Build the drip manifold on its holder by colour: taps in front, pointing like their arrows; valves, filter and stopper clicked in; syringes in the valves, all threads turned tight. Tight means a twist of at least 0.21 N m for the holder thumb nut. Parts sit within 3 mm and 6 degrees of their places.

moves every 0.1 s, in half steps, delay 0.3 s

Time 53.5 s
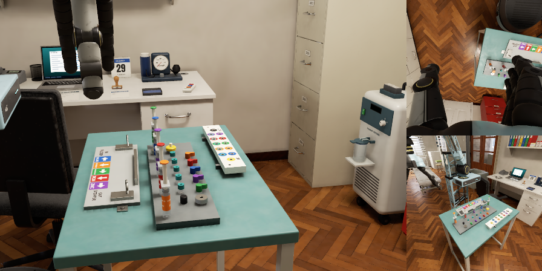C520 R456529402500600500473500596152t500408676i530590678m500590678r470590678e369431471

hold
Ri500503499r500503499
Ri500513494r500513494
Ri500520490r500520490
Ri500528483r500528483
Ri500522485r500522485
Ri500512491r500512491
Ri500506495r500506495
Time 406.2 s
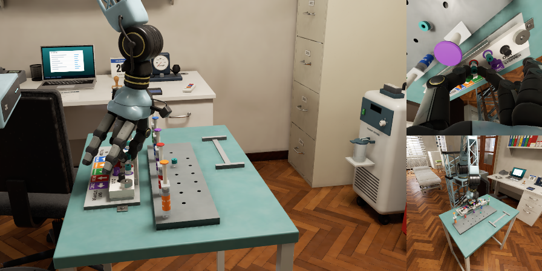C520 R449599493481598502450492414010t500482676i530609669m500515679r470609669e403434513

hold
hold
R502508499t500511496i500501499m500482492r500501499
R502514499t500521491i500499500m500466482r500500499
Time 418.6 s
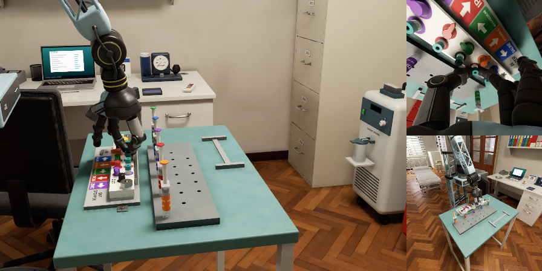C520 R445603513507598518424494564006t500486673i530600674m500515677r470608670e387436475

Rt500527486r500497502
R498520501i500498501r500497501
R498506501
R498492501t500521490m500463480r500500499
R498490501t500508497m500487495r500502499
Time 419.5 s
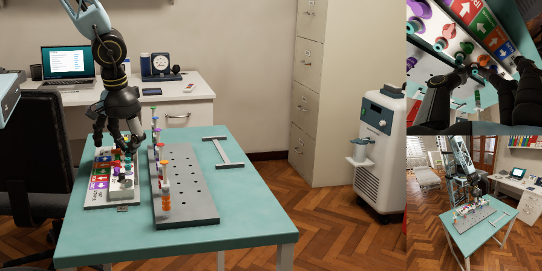C520 R445602513506598518424493564007t500485674i530594676m500515677r470601673e386436475

Rt500498498m500502499
hold
Rm500502500
Rt500499500i500503498r500503498
R500498500t500495502i500515492m500503501r500510494
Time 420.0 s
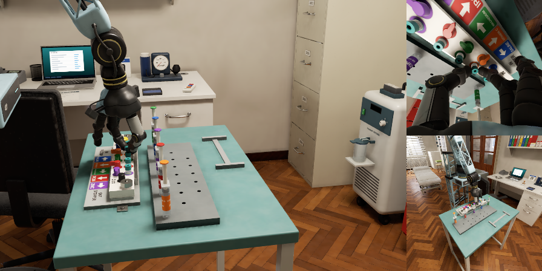C520 R445601513506598518424493564013t500482673i530596676m500519677r470602674e385435475

R500492500t500492503i500517490m500506501r500511493
R500478500500502500500t500492503i500516490r500511492
R504450500500512500500t500494502i500513490r500508494
R509422501498526501500t500496501i500512490r500505496
R514406503497548503500i500509493r500507495
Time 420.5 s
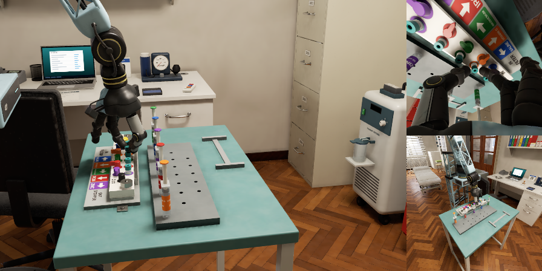C520 R445600513506598518424493564021t500478674i530607670m500522678r470610669e385435475

R518406504497564503500r500505496
R521424505498574505500i500502498r500505496
R522448502498576507500r500507494
R524474502500576506500i500501499
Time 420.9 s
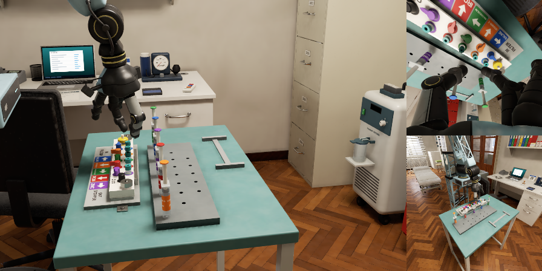C520 R447586513509599515438494578030t500473676i530622659m500526678r470616665e373426484

R523492500500574504500i500503497
R523498500500572506500i500503497
R523500500500572506500i500504496
R523500500500574506500i500503497
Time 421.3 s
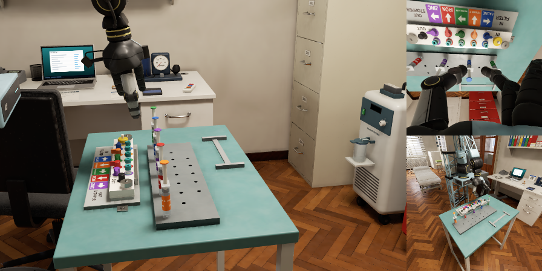C520 R452574513511599508489494599030t500472676i530621661m500526678r470623659e367420500

R523500500502576506500i500503497
R523500500502578506500
R523500500504578505500
R523500500503576503500i500503497
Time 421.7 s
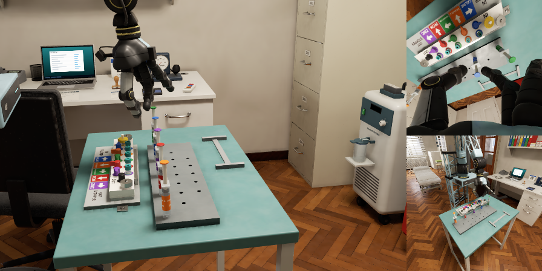C520 R457574513509600502548494588030t500472676i530620661m500526678r470624657e373421506

R523502498505576502500i500503497
R519514499505566502500i500506494
R515528499503552501500i500507494
R508554499503532501500
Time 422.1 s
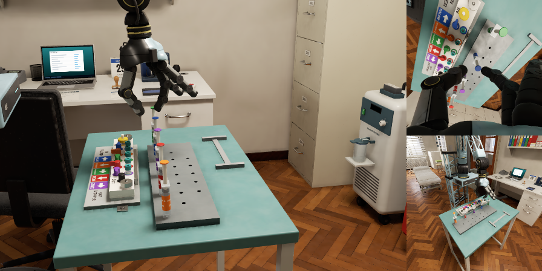C520 R462574513506600500584495553030t500472676i530619662m500526678r470624657e377422508

R504578500i500503497
R502588499500502500500i500503497
R500582500499500498500i500503497e559532486
R498556501
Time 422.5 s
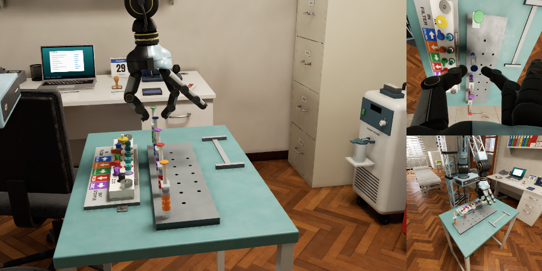C520 R465580513505600500598495517030t500472676i530622660m500526678r470625657e385425509

R499530498
R500510500
Ri500504496
R500500500
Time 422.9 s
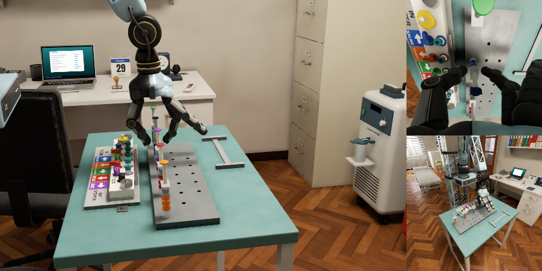C520 R465597513505600501599495516030t500472676i530622660m500526678r470624657e398432507

hold
Ri500503497
hold
Ri500503497
Ri500503497
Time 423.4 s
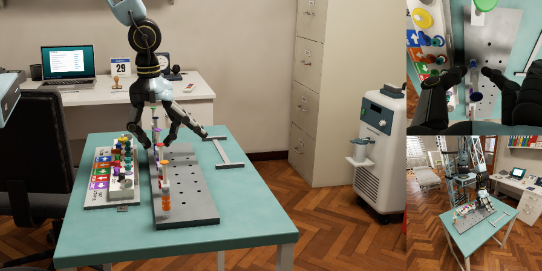C520 R465598513505600501599495516030t500472676i530622659m500526678r470624657e398432507

hold
R497502499
R497504499i500503497
R498508501
R498512501
R498514501i500503497
R498512501t500501500i500505495m500499500
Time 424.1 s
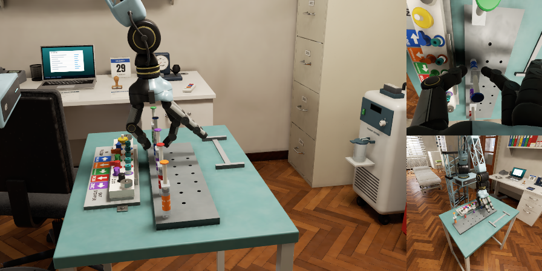C520 R465598513505600501599494516030t500472676i530620661m500526678r470624657e398432507

R500506500t500505500i500505495m500495500
hold
Rt500505500m500495500
Rt500505500m500494500
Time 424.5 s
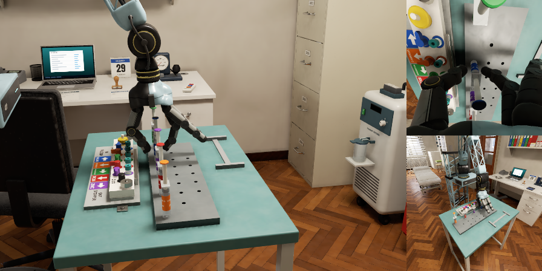C520 R464601513505600501599495516030t500473676i530619662m500525678r470624657e400433507

Rt500505500m500495500
Rt500505500m500494500
Rt500505500m500494500
Rt500502499i500505496m500495498r500499500
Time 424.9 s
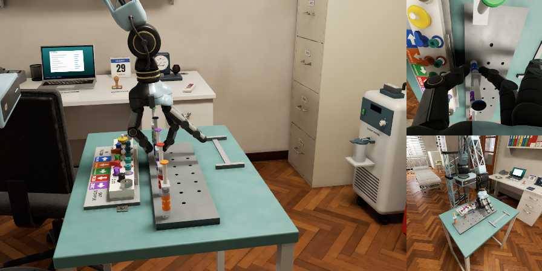C520 R465601513505600501599495516017t500478676i530619662m500519678r470624657e400433507

Rt500502499i500501499m500494497r500496503
Rt500502498i500499501r500494505
R500492500i500497502m500495498r500492506
R500480500i500498502m500496498r500492506
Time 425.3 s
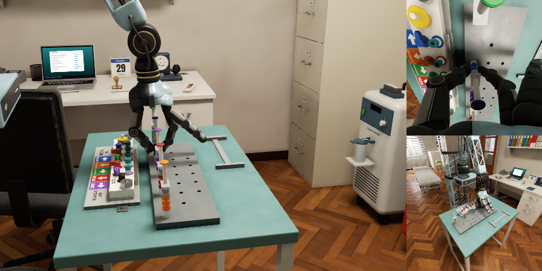C520 R465601513505600501599495516013t500480676i530620661m500517679r470623658e400433507

R498452501500504500500t500503499r500492506
R496422501500510500500i500496503r500494505
R493402503500530500500i500497502r500495504
R486400507500552500500
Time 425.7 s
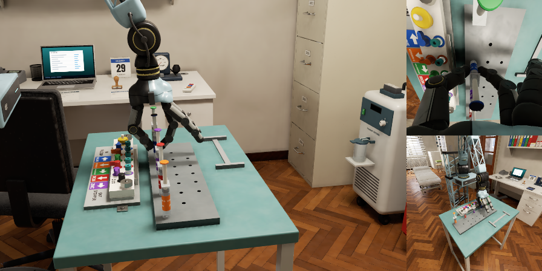C520 R464598513505600501599495516013t500480676i530617664m500516678r470615665e399432507

R485420510501568502500i500498501r500499500
R481444511501576502500i500497502
R482472509501580502500
R482490509500580500500i500496502r500499500
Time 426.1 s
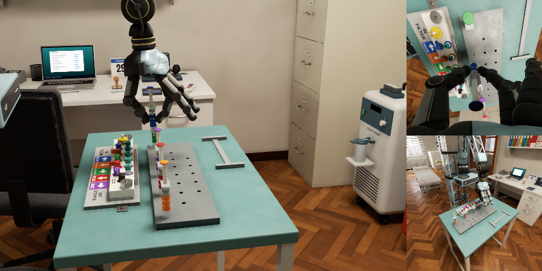C520 R462578514506600499599494488013t500480676i530613666m500516678r470609669e384424512

R481500511500580500500
R481502511500580500500
R481500511500580500500
R480500510500580500500
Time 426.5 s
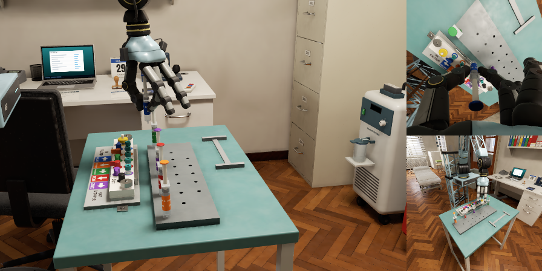C520 R458573516504600496571494430013t500480676i530608669m500516678r470608669e376420520

R480500510501580502500e495498510
R481500511501580502500e495498508
R483500511500580500500
R483500511500580500500
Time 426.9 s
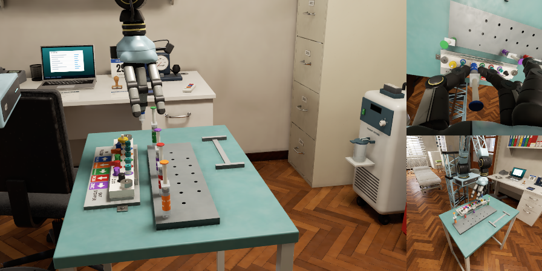C520 R454573518502600495526494404013t500480676i530608669m500516678r470608669e374420524

R482500509500580500500
R482500509500580500500
R481500511500580500500
R481500511501578502500
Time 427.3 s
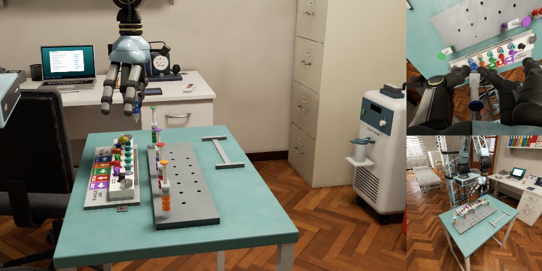C520 R450573520498600495461495408013t500480676i530608669m500516678r470608669e373419527

R482510509501578502500
R484522508500578500500
R486540507500568500500
R488554507500554500500
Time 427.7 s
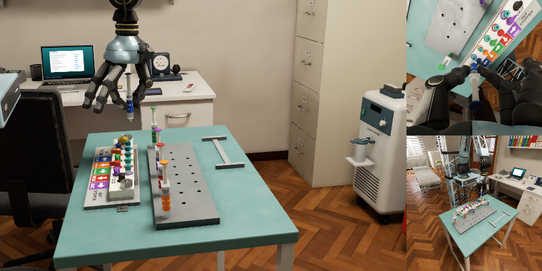C520 R446574522495600497416494445013t500480676i530608669m500516678r470608669e372419529

R493550503500532500500
R496530501500514500500
R500512500
R500504500
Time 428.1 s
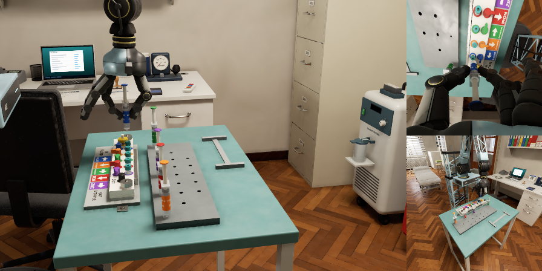C520 R443584524494600499402494483013t500480676i530608669m500516678r470608669e378422532

hold
hold
hold
hold
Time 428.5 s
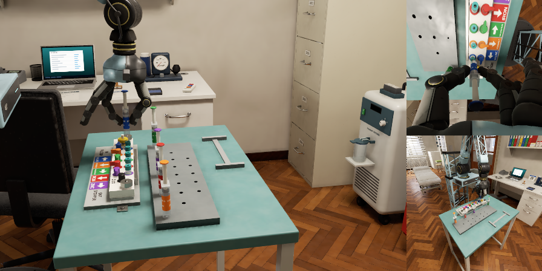C520 R443585524494600499401494484013t500480676i530608669m500516678r470608669e380422533

R499502498t500505498m500493497
R499504498499502498500t500509497i500496502m500488496r500497502
R499508498500504496500i500493504m500487495r500494504
R500510500t500509497i500493504m500487495r500493504
R499512498i500494504r500492504
R501512502i500494503r500493504
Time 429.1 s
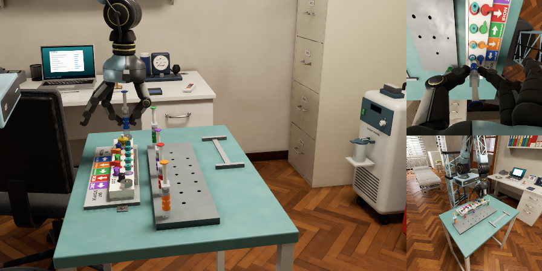C520 R443586524495600499401495484012t500481675i530607669m500516677r470607669e380422533

R499510503i500494503r500495503
R499508503
R500510500e509504512
R500510500
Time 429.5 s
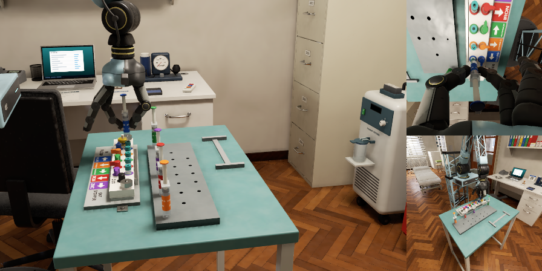C520 R443588523496600499401496486011t500481675i530599674m500516678r470599674e382423533

R500510500
R500510500
R500508500
R500508500
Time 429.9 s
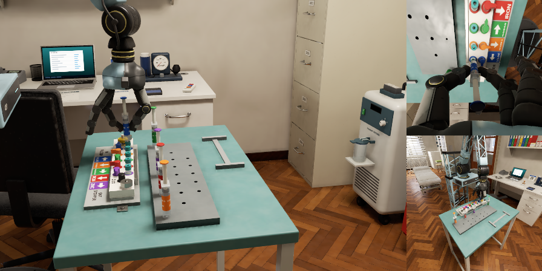C520 R443590524496600499401496486011t500481675i530596676m500516678r470596676e384424535

hold
hold
hold
hold
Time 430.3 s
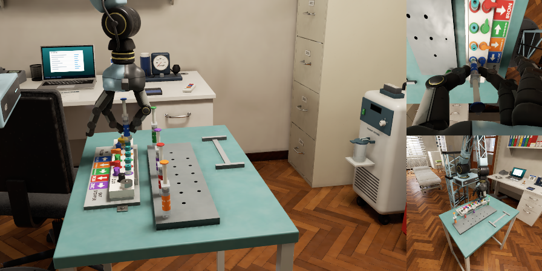C520 R443591524497600499401496486011t500482675i530596676m500516677r470596676e385424535

R502506499
R502500499
R500496500t500506498m500490497r500499500
Rt500502499m500496499
R500498500t500500499m500500499r500501500
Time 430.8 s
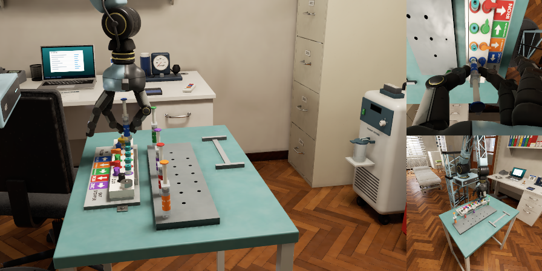C520 R443591524496600499401496486011t500482675i530595676m500516677r470596676e385424535

Rt500499500m500500499r500501500
Rm500500499
Rt500499500m500501500
Rt500497500m500503500
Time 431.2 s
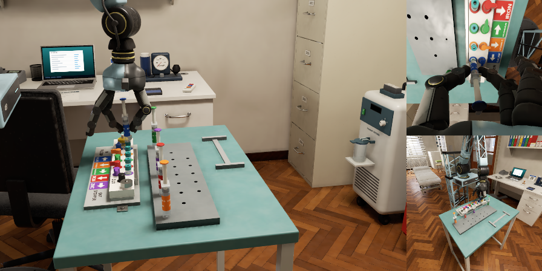C520 R443591524496600499401496486014t500480675i530595676m500517678r470596676e384424535

Rt500492500i500510495m500508500r500509495
Ri500517491r500517490
Ri500517490m500505501r500520487
R500498500i500516489r500516489
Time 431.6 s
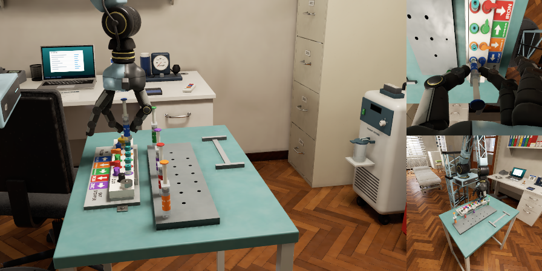C520 R443591524496600499401496486018t500478675i530596676m500519677r470596676e384424535

R500490500t500499501i500513490r500513490
R500474500i500510492
R500444500i500506495r500505496
R500418500r500503498
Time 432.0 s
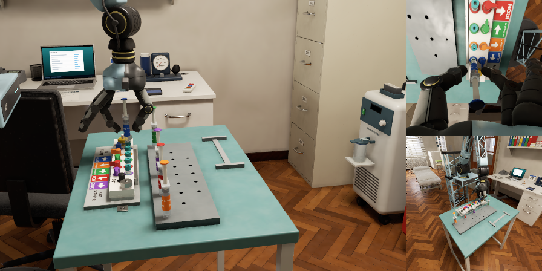C520 R443590524496600499401496486030t500472675i530616664m500526678r470617663e384424535

R497402499
R500402496498496501500i500501499
R506420483498482501500
R513446467501466502500
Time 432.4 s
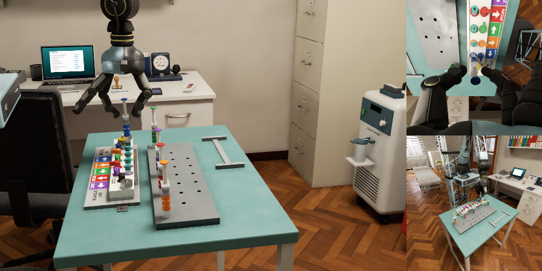C520 R443577524497600499401497486031t500472676i530624658m500526678r470625657e374420533

R520474450501448502500r500501499
R524494438499436503500
R526500433498432501500
R526500433500430500500r500502498
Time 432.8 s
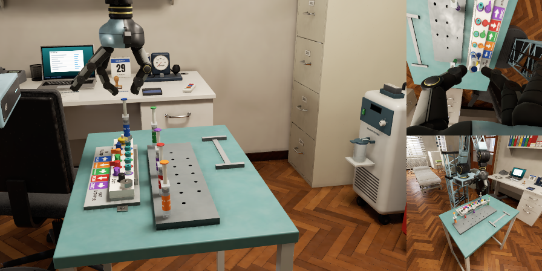C520 R445562517497600499407496463031t500472676i530624657m500526678r470624658e362416528

R525500431499430498500
R525502431497430499500
R528500432497430499500
R526500433498430501500
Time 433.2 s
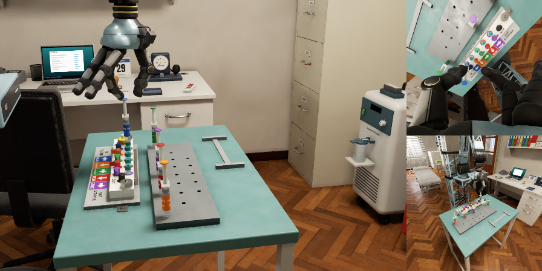C520 R450562505497600498433496426031t500472676i530625657m500526678r470623659e366417526

R525500431500430500500
R525500431500430500500
R526500433497430499500
R526500433497430499500
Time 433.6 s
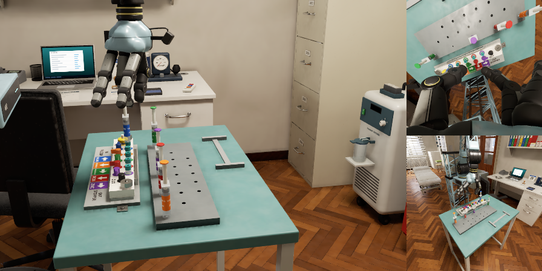C520 R457562489499600496484496401031t500472676i530625657m500526678r470623659e373419521

R526498433499430498500
R525500431500430500500
R525500431499430498500
R526500433499430498500e518514452
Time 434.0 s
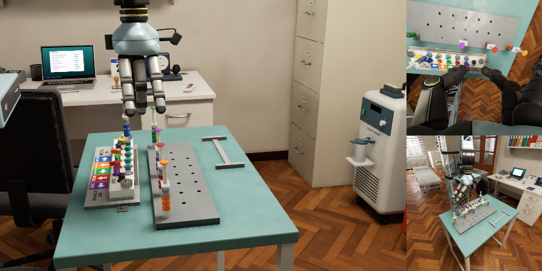C520 R462562476501600496529496405031t500472676i530625657m500526678r470623659e377421517

R527500430499430498500e517514449
R526500428497428499500e519516448
R527508430497426499500
R527518430499426498500
